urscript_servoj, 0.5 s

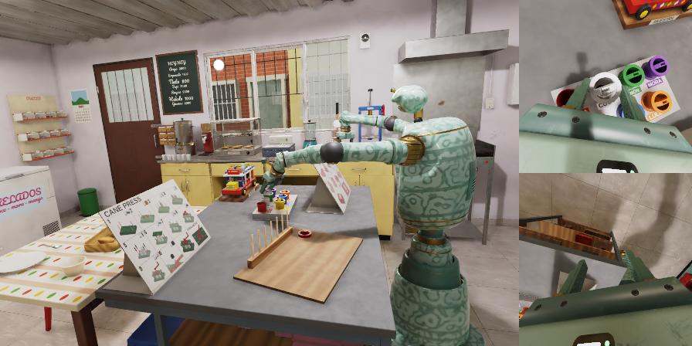R joints 113 44 -97 59 139 -122 96, 592 -392 1077, 0 0 -100, -62 -78 0, 69. L joints 107 50 -112 72 103 -46 28, 698 376 986, 61 -10 -78, -15 -99 1, 54. Torso joints 305. Base. Camera -239 1610 1413, 61 -77 -21, -79 -61 -7
servoj([1.9701, 0.7728, -1.6854, 1.0380, 2.4302, -2.1245, 1.6699]) # right
rq_move(94) # right
servoj([1.8717, 0.8730, -1.9545, 1.2487, 1.7906, -0.8062, 0.4916]) # left
rq_move(131) # left
set_torso([0.305])
set_base([0.000, 0.000, 0.0000])

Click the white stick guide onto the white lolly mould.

servoj([1.9747, 0.7742, -1.6859, 1.0402, 2.4335, -2.1282, 1.6729]) # right
servoj([1.8236, 0.8528, -1.9765, 1.2278, 1.7435, -0.7274, 0.4908]) # left
rq_move(158) # left
set_torso([0.303])
set_base([0.000, 0.000, -0.0001])
